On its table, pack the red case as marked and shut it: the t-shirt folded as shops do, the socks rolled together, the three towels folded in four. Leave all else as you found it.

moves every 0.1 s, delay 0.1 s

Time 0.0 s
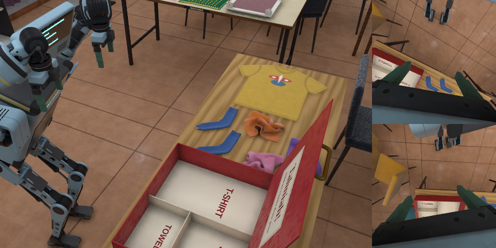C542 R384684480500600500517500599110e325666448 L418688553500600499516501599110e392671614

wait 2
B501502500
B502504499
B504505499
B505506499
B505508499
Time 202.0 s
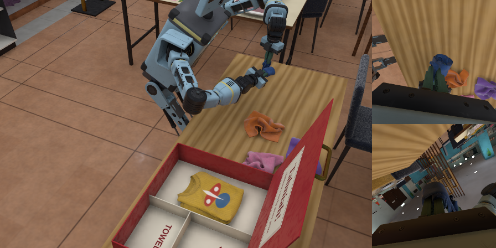C542 R611761641574504567437470571003e508747558 L607751644492600501566506425006e609695720

R500501500488499490500 L503503497
R500500500490499492500 L502502498
R500501500493499495500 L501501499
R500500500497500498500
hold
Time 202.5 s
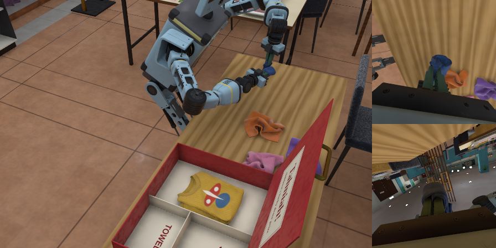C542 R611761641573505568433491574003e508748558 L608753643492600501566506425006e609696719

hold
hold
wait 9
L501501499
L501502498
L501502498
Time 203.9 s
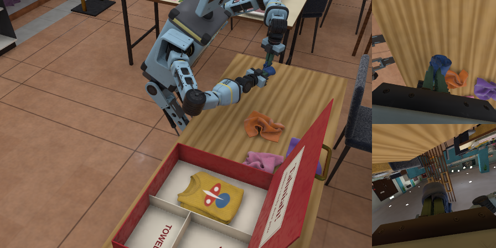C542 R611761641574505567433491574003e508750558 L608753643492600501566506425006e609697719

L501502498
L501503498
L500503498
hold
hold
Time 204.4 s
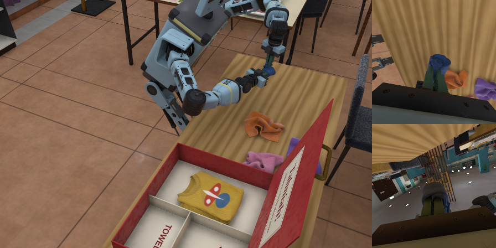C542 R611761641574505567433491574003e508750558 L608754642492600501566506425006e609697718

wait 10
L502501498500500500504
L503502497500500500515
L504502495
L505501493
L506501493
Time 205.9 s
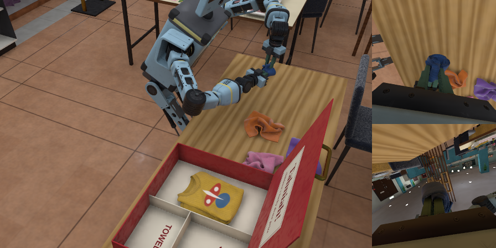C542 R611761641574505567433491574004e508749558 L609755640492600501566506425021e609698717

L507502493499500499503
L507502492
L506501492500500500500
L506502491
L506503491
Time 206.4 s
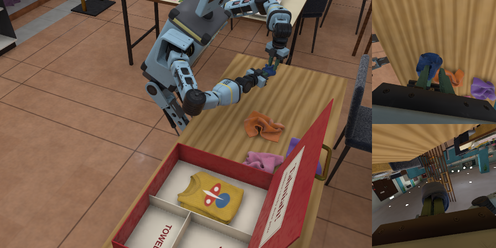C542 R611761641574505567433491574004e508750558 L613755636493600501566505425025e607700712

L506503492
L507503493500499500503
L507502493
L507500494500500500506
L506496496
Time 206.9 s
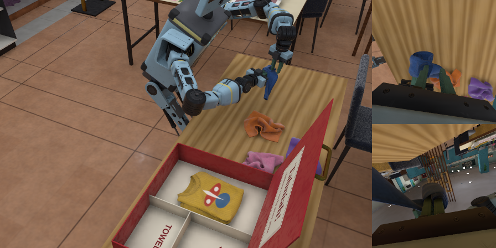C542 R611761641574505567433491574004e508749558 L617757632492600501567506426027e606704707

L504494497500500500509
L502492500
L501491503499500499508
L500490505
L499490506500500500509
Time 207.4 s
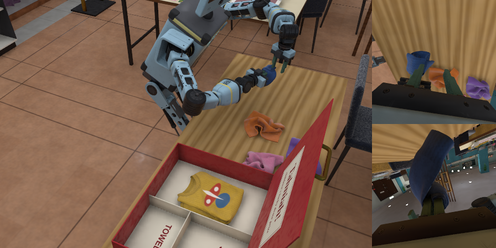C542 R611761641574505567433491574004e508749558 L619753632493600500567505426050e605703706

L499491507
L499492508500500500508
L499492508500500500500
L499493508500500500506
L498496508
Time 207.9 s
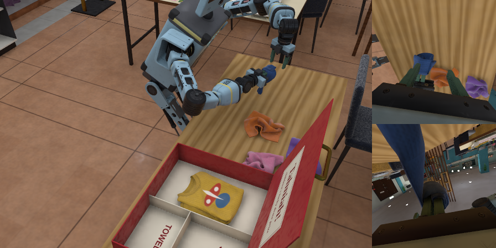C542 R611761641574505567433491574004e508749558 L618748635493600500567505426067e606699710

L498498508500500500503
L497498508
L495498508500500500503
L494499508
L494499508
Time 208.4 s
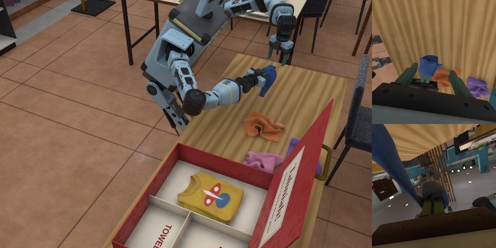C542 R611761641574505567433491574004e508749558 L616747640493600500567505426079e607697715

L495499507
L497500505
L499500503
hold
hold
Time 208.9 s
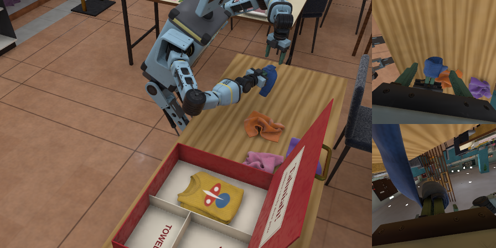C542 R611761641574505567433491574004e508749558 L614747643493600500567505426079e609696719

hold
hold
hold
hold
hold
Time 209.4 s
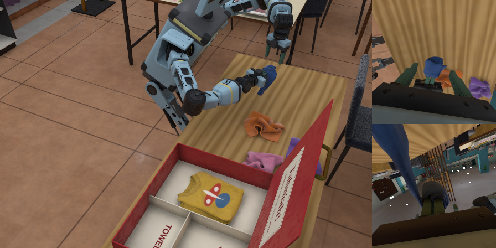C542 R611761641574505567433491574004e508749558 L614746643493600500567505426079e609696719

hold
hold
hold
hold
hold
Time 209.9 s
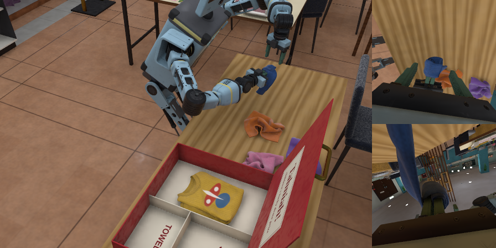C542 R611761641574505567433491574004e508749558 L614747643493600500567505426079e609696719

hold
hold
hold
hold
hold
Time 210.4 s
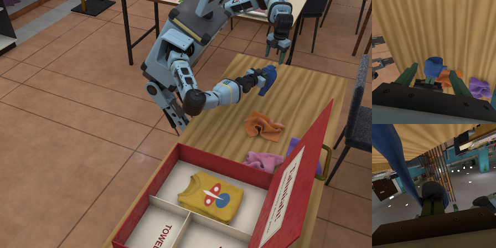C542 R611761641574505567433491574004e508749558 L614747643493600500567505426079e609696719

hold
hold
hold
hold
hold
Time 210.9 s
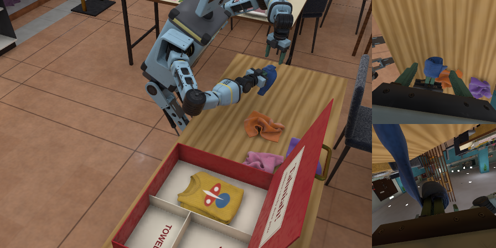C542 R611761641574505567433491574004e508749558 L614747643493600500567505426079e609696719

hold
hold
hold
hold
hold
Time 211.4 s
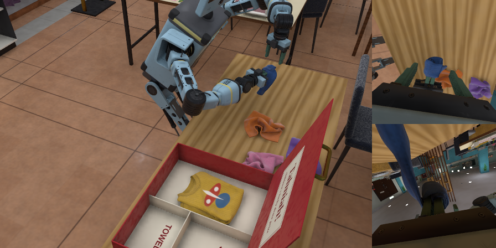C542 R611761641574505567433491574004e508749558 L614747643493600500567505426079e609696719

hold
hold
hold
hold
hold
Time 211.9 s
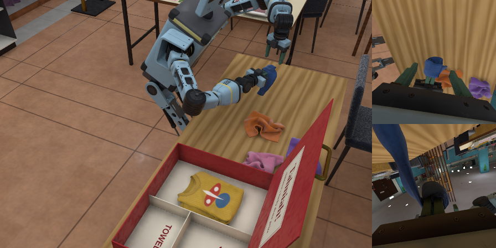C542 R611761641574505567433491574004e508749558 L614747643493600500567505426079e609696719

hold
L503498506497501501500
R500499500500499499500 L507496515493503502496
R501498500501499499500 L513494525488504503500
R501497499501499499500e501494499 L517493531485505503496
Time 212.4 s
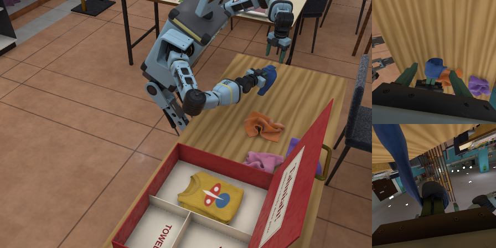C542 R610761641573504568432492573004e508748558 L615746646492600495565502424074e611696725

R500496499501499499500 L515493528483506504500
R500495499501498499500 L510495521483507504500
R500495499502498499500 L506497512485509501500
R500495499502498498500 L503499505487511498497
R500494498502497497500 L501501501488513497500
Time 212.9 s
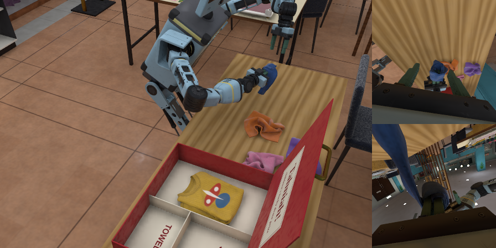C542 R611759641571502570430490571004e509743557 L622743659485593467555480419070e619702752

R500493498502496498500 L501502501488513496500
R500492499502497498500 L502503501487513496500e503512518
R500491499502497498500 L502502501487513496497
R500491498503497498500 L502502501488513496500
R500492498503496498500 L502503500488513496500
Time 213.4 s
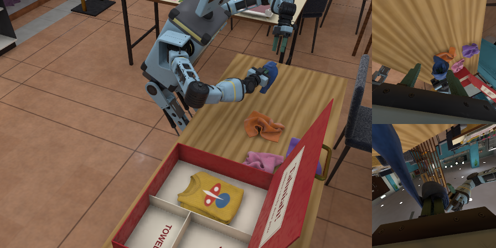C542 R610755640567496574426491566004e511737557 L622744660482585450532457416064e620709762

R500492498502496498500 L501504500488513496500
R500491499502497498500 L502503500487513495497
R500490499502497498500 L502503500487513495500
R500491498503497498500 L501504500488513496500
R500491498503496497500 L501504500488513496500
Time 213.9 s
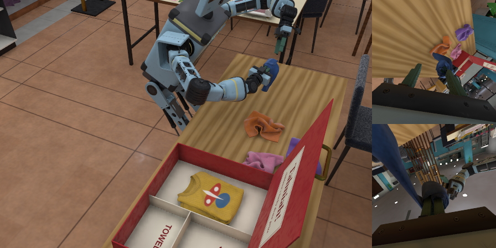C542 R610750639562490578421490561004e512733558 L623745660475573437506436424061e622720768

R500492498502496497500 L501504500488513496500
R500492499502497498500 L501504499487511494500
R500492499502497499500 L502505499486509492500
R500492498502497498500 L501505499486507491500
R500492499502497498500 L501505499486507491500
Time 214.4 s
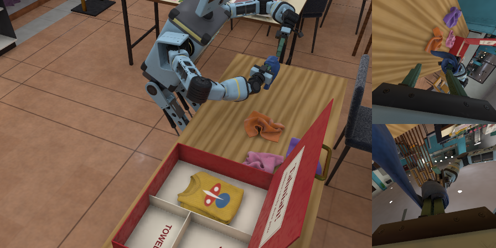C542 R610745638556485581417490555004e513731558 L624748659467560427482420442061e622730772

R500491499503497498500 L501506499485507491500
R500491498503497498500 L501507498485507491500
R500492498502497498500 L501507498486507491500
R500492499502497498500 L501506498486507491500
R500492499502497498500 L501507498485507491500
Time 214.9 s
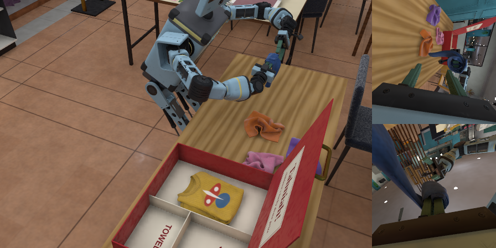C542 R610741637551479584414491550004e515730559 L625751659466545417460414469061e621741776

R500492499502497498500 L501508498485506491500
R500494499502497498500 L500508498486507491500
R500495499502497499500 L500507497486507490500
R500495499502497499500 L500506497485507491500
R500496499502498498500 L499506498485507491500
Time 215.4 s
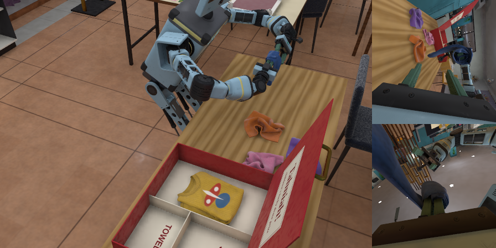C542 R610737637545475585411491545004e516730559 L625755657462529412442419499061e618754776

R500497499502498498500 L499507498486505489500
L499507497487502488500
R499499500 L498506496487501487500
R499498500 L498506496487501487500e494515498
R500498500501499500500 L498506495487501487500
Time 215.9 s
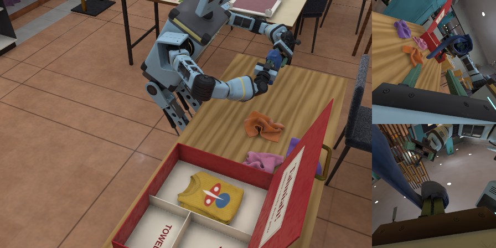C542 R610736636542472586410492542004e517730560 L624759656459514410426437523061e615765774

R500499500 L497506495487501487500
L496507494487501487500
R500499499 L496506492487501487500
L496505491487502487500
R500499500500499499500 L495505490487501487500
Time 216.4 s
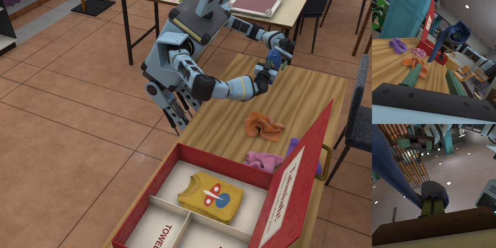C542 R610735636542471586409492541004e518730560 L623762652460503409414465537061e611775770

L493504486487500487500
L491503483488500487500
L491502482491500489500
L492502484494500493500
R500500500 L495501491497500497500
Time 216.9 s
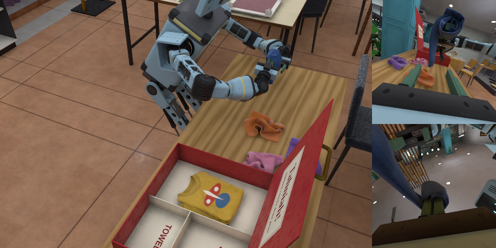C542 R610735636541471586409492541004e518730560 L619764644458493410410496543061e607784761

L498500498499500499500
L500499500
hold
L500500500
hold
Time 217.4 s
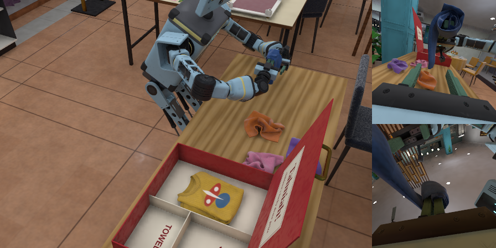C542 R610735636541471586409492541004e518730560 L618764642457492410410500543061e607785758

hold
L498500495500500500497
L495500489
L492500483
L490501478500500500495
L489501475
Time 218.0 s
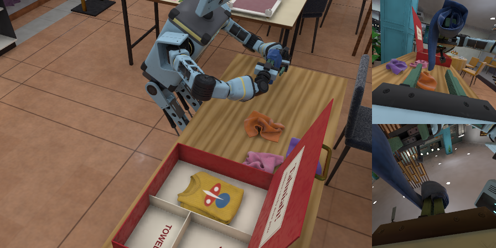C542 R610735636541471586409492541004e518730560 L616764638457492410410500543058e607785755

L489501475
L488501475
L489501476500500501497
L492500481
L495500488
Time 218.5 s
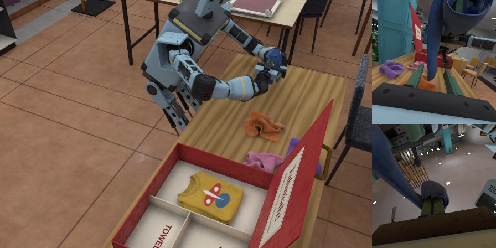C542 R610735636541471586409492541004e518730560 L610765624457491410410500543050e606786743

L497500494
hold
hold
L500500500501500500480
hold
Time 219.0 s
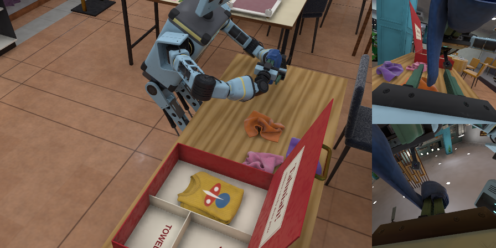C542 R610735636541471586409492541004e518730560 L609765620457491410410500543050e606786740

hold
hold
L500500500500500500482
hold
hold
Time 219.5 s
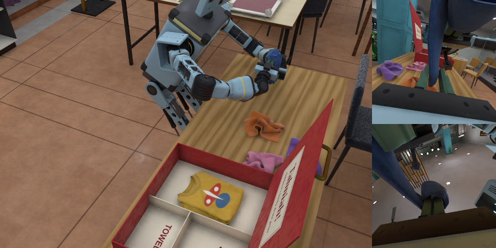C542 R610735636541471586409492541004e518730560 L608765620457492410410499543016e606785740

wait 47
L500500500500500500494
L500500500500500500494
L500500500500500500494
hold
hold
hold
hold
L500500500500500500495
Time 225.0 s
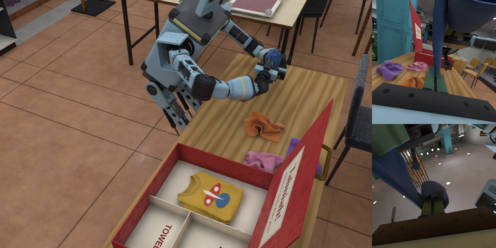C542 R610735636541471586409492541004e518730560 L608765620457492410410499543003e606785740

hold
hold
hold
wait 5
L498500502501499502500
L495500504504498505500
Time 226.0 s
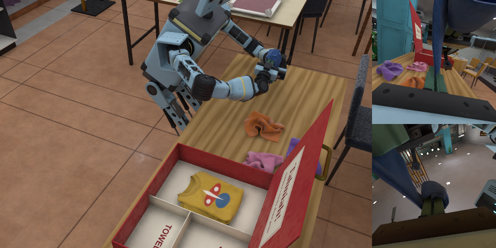C542 R610735636541471586409492541004e518730560 L608765620457492410410499543003e606785740

R500501500500500501500 L492500507507496509500
R500501500499500501500 L490498509509496512500e513487522
L490498511511497513500e518479523
R500501500 L491496512513498512500e519472521
R500501500499499501500 L492494513514498511500
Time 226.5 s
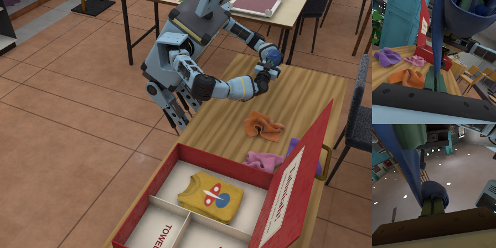C542 R610735636541472587409492541004e518730560 L604764625464499407410474535003e611780750

R500501500 L492493514514499511500
R500501500499500500500 L493493514514500511500
R500501500499500500500 L494492514515502510500
R500501500499500501500 L495492514515502510500
L495492513514502511500
